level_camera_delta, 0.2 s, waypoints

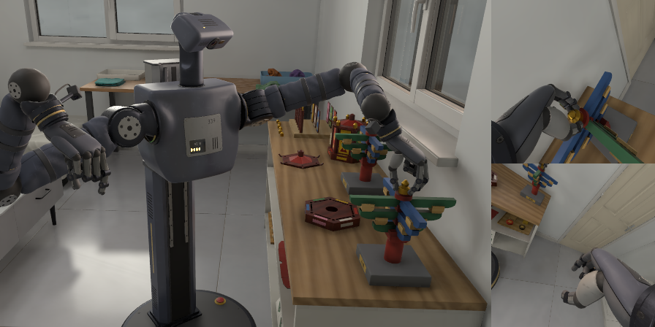R -309 362 816, 0 100 -1, 94 0 -34, 29, tips 15 16 125, 15 77 126, 7 43 74, -10 40 66, -22 39 59. L 427 440 1036, 0 100 1, -88 0 47, 22, tips 16 -27 124, 24 -63 125, 6 -65 125, -10 -40 58, -21 -40 53. Base. Camera 694, 1 35 94, 100 -3 0

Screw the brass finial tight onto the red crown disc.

R500500500t500500500m500500500r500500500l500500499 L501500500499548501485t500482495i499507498m500510496r500499499l500500499
